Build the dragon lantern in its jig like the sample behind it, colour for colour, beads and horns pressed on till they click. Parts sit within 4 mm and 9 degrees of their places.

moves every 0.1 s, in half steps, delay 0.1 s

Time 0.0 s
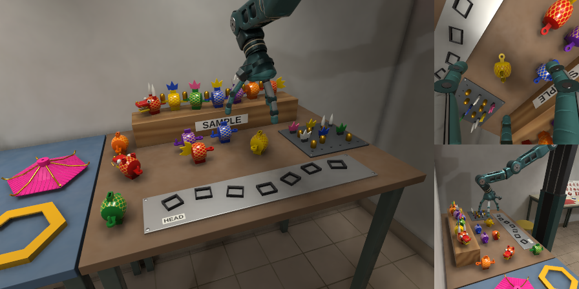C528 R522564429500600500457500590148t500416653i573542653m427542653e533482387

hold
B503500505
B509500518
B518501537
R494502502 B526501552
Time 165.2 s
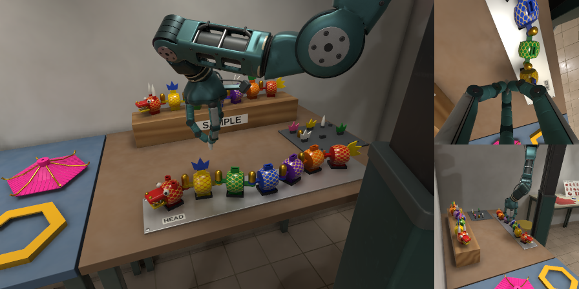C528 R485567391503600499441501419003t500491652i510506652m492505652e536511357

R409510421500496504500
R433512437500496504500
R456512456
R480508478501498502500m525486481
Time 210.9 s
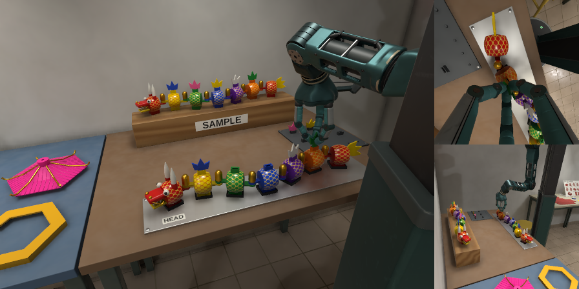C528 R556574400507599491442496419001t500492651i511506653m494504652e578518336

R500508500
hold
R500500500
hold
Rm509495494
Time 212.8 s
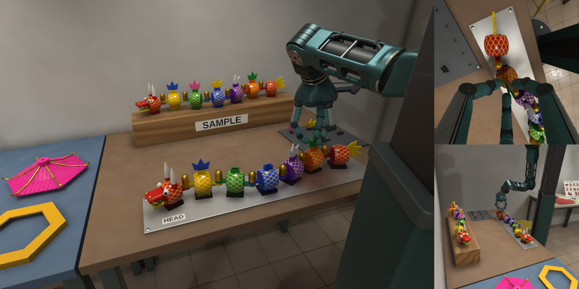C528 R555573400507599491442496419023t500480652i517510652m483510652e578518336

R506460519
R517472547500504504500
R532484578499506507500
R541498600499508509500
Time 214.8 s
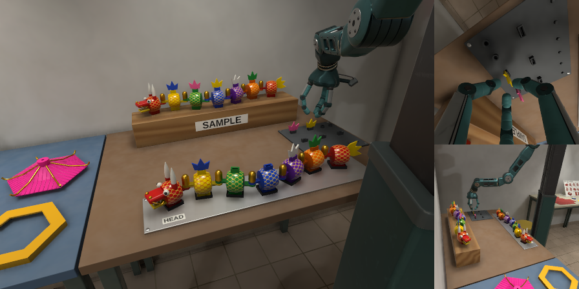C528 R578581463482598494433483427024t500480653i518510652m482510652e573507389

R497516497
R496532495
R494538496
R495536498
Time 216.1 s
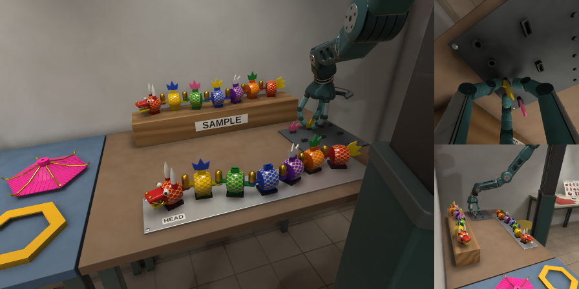C528 R576592462482598494433483427022t500481653i517510652m483510652e573505392

Rt500505500i496498500m504498500
Rt500505500i496498500m504498500
Rt500505500i496498500m504498500
Rt500505500i496498500m504498500
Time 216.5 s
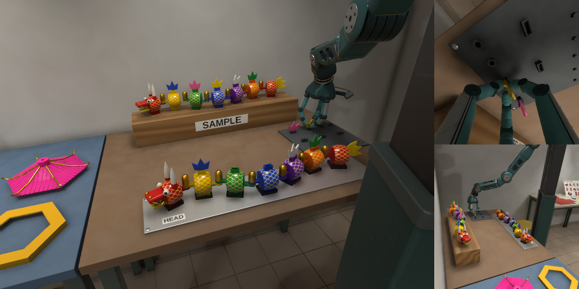C528 R576592462482598494433483427011t500487653i513507652m487507652e573505392

Rt500505500i496498500m504498500
Rt500506500i500500499m504498500
Ri500500499m505497500
Rt500502499m505497500
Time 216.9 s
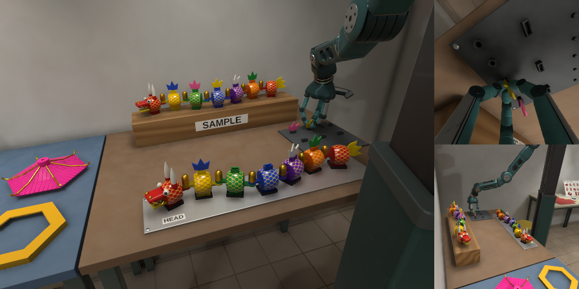C528 R576592462482598495433484427005t500491654i512507653m491505653e573505392

Rt500505497i495497498m503498498
Rt500508495i490494496m507496495
Rt500512494i487492493m510494492
Ri488493494
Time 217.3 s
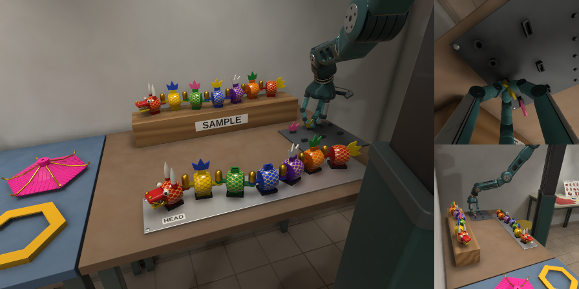C528 R576592462482598495433484427003t500491653i511506652m493504652e573505392

Rm509495494
hold
hold
R497482497
R496464495
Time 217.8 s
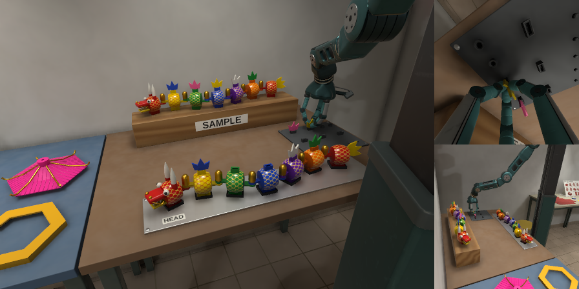C528 R576592462482598495433484427002t500492653i511506652m494504652e573505392

R489460483500502500500t500509495i490494494m507496495
R478468468t500507496i491495495m506497496
R459474443
R444476422499500498500t500508496i490494495m508496496
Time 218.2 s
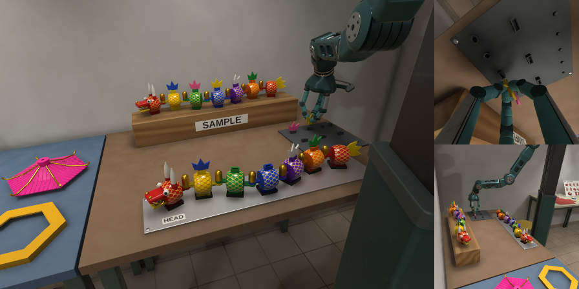C528 R573585459482598495433484428001t500493653i511506652m494504651e572510385

R435476406t500509495i489493494m509495495
R431476401t500510495i488493493m509495494
R430478399
R431478401
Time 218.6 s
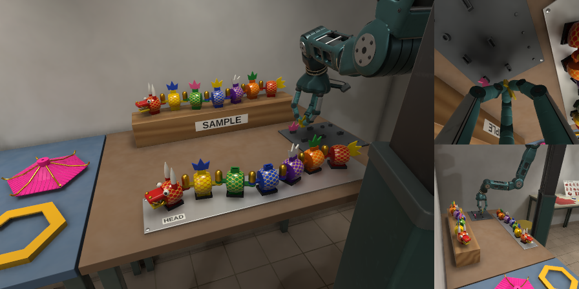C528 R558579437483598495432485428001t500493653i511506652m494504651e568518360

R431478401
R431478401
R432480398
R432480398
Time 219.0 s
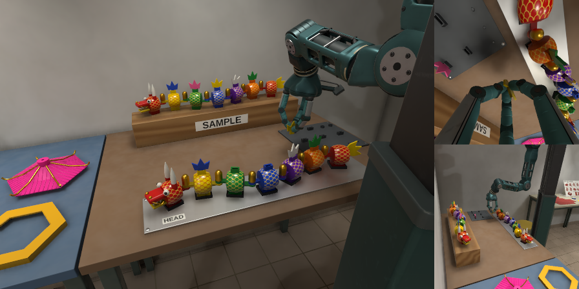C528 R546574419483598495432485428001t500493653i511506652m494504651e570519348

R434482398496498502500
R436484399
R438490398499498503500
R444498402499498503500
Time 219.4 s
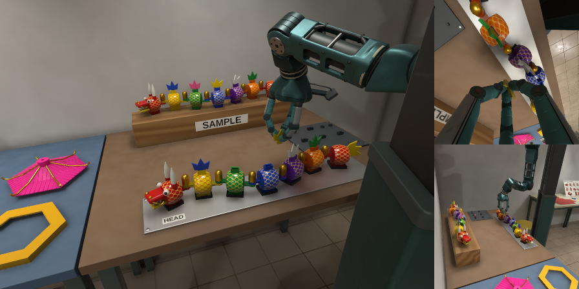C528 R532570396483598495433484428001t500493653i511506652m494504651e576519341

R460506424
R473510451
R487508475
R496504491t500507497i492495496m506497497
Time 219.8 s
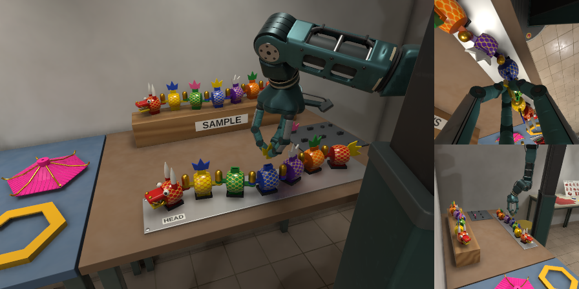C528 R523570380482598495433484427001t500493653i511506652m494504651e580519341

hold
hold
Rt500507496
hold
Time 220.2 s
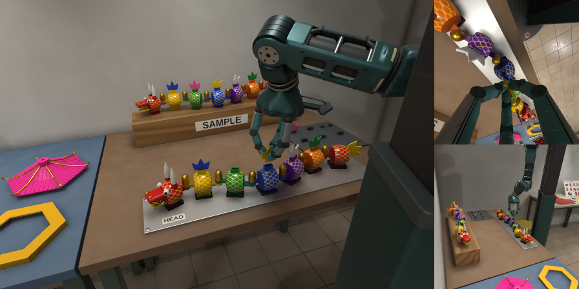C528 R522571379482598494434483427002t500493653i511506653m493504652e580518341

hold
R498502505495500493500
R499506507490500487500
R498512505491498489500
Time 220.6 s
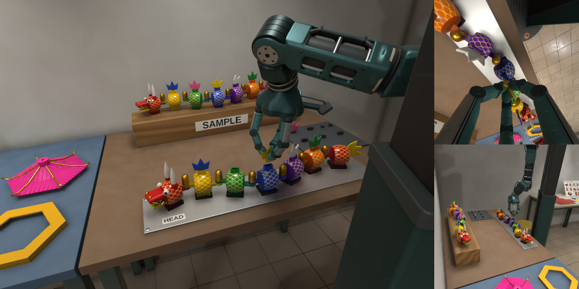C528 R522571379484598493433484427002t500493653i511506653m493504652e579519342

R499518503
R502520499500500500500
R502520499
R502512499
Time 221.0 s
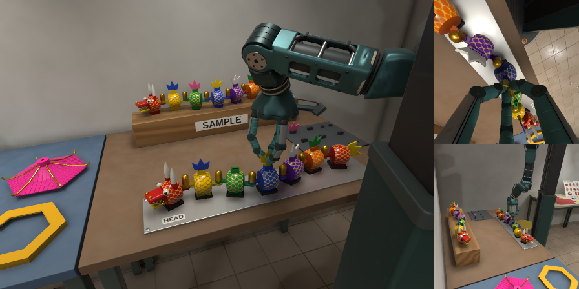C528 R522575380489599489433484427002t500493653i511506653m493504652e576519343

hold
Ri490494495m507496496
Rt500508496i489494494m508495495
Rt500507497i491495495m507496496
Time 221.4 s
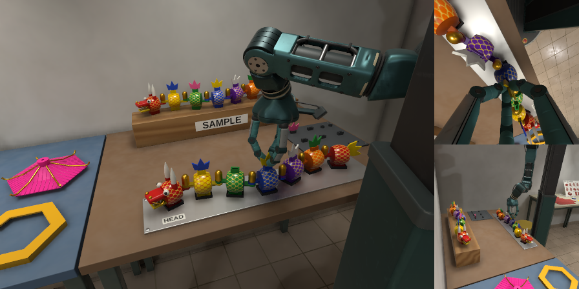C528 R522576380488599489433484428001t500493652i511506653m493504652e576519343

Rt500502499i497498499m502499499
Rt500499500i501500500m499500500
Rt500498500i501501500m499501500
Rt500498500i501501500m498501500
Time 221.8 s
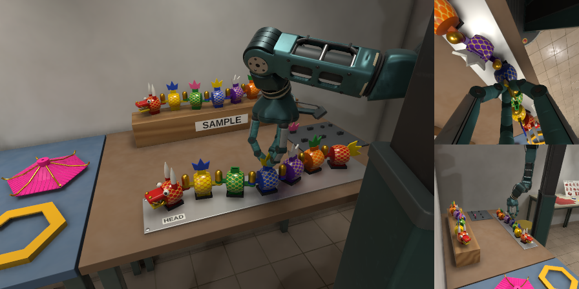C528 R522576380488599489433484428003t500493653i512507653m493504652e576519343

Rt500497500i502501499m498501500
Rt500491500i504503499m495503500
Rt500486500i507504499m493504500
Rt500485501i505503500m493504501
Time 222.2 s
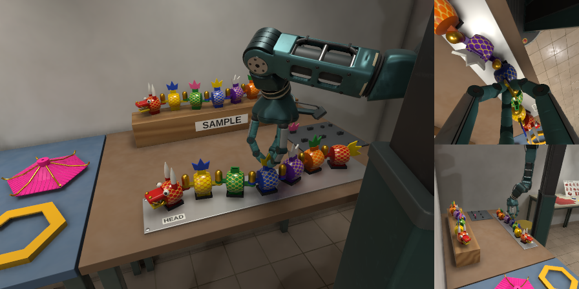C528 R522576380488599489433484427008t500491651i514508652m490506652e576519343

Rt500494501i502501501
Rt500500501i498499501
Rt500503500i498499500
hold
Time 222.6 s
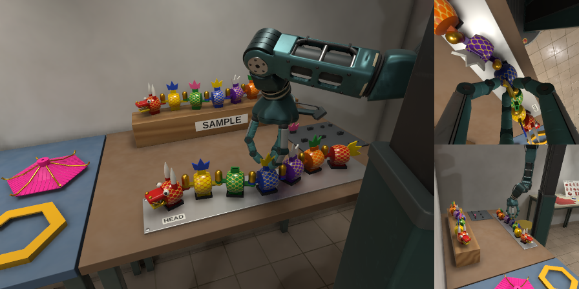C528 R522576380488599489433484428024t500479653i518510653m484509652e576519343

hold
hold
hold
hold
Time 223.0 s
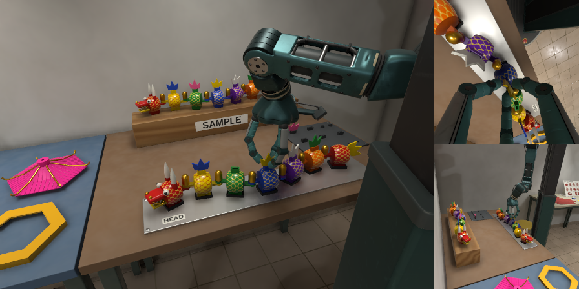C528 R522576380488599489433484428022t500481652i517510652m484509652e576519343

hold
hold
hold
hold
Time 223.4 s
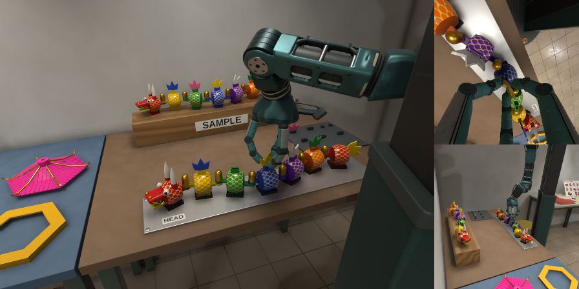C528 R522576380488599489433484428022t500481652i517510652m484509652e576519343

hold
R503480503t500499500i501501500m498501500
R504460505
R508454510
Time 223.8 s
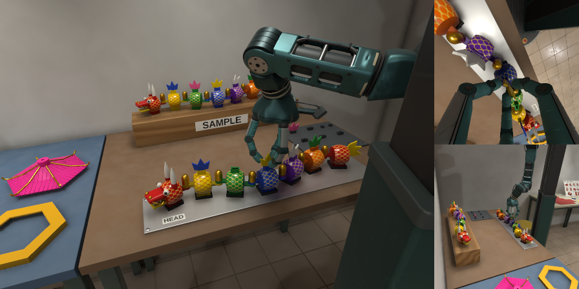C528 R523575380488599489433484428022t500480652i517510652m483510653e576519343

R512458519501500497500
R525472544
R539486573502500495500
R550500599504502494500
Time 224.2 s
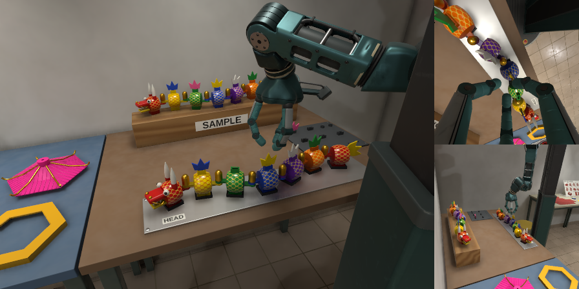C528 R526566385489599489433485427025t500480652i518510652m482510653e575519343

R551508613506502493500
R553514617506500493500
R551518617508500492500
R551522617508500492500
